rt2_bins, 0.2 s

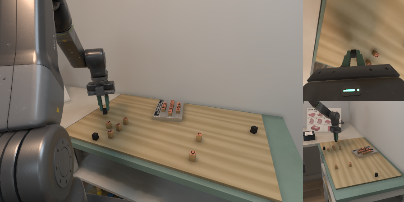R 556 131 85, 0 0 -100, 29 -96 0, 17. Camera -87 -232 423, 89 20 -41, 20 -98 -4

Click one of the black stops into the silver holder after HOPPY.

0 150 91 132 128 128 119 255
